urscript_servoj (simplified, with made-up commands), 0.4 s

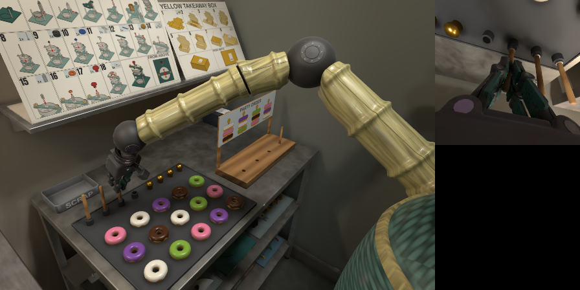R joints 125 -11 53 80 -69 -44 61, 793 337 96, 43 18 -89, -37 93 1, 8. Torso joints 456. Base. Camera 30 417 647, 75 -44 -49, -48 -87 4
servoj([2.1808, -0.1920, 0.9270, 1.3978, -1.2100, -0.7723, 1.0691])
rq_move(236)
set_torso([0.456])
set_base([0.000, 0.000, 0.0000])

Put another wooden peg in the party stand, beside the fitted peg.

servoj([2.2437, -0.1184, 0.9575, 1.4661, -1.1879, -0.8027, 1.0435])
rq_move(255)
set_torso([0.455])
set_base([0.000, 0.000, -0.0002])
